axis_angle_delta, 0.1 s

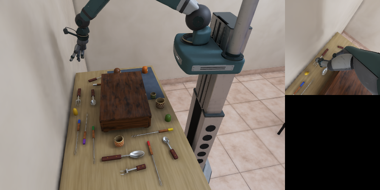R 684 -123 296, 8 56 -82, 20 -82 -54, 0, tips 64 35 115, 20 39 114, 5 40 64. Base. Camera 350 882 842, -3 -78 -63, -100 4 0

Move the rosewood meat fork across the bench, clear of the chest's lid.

position: 1.9 -2.2 0.4; rotation: 0.18 0.21 -0.96 5.7; thumb: 0.0 0.0 0.0; index: 0.0 0.1 0.0; middle: 0.0 -0.1 0.0
base: 0.0 0.0 0.0
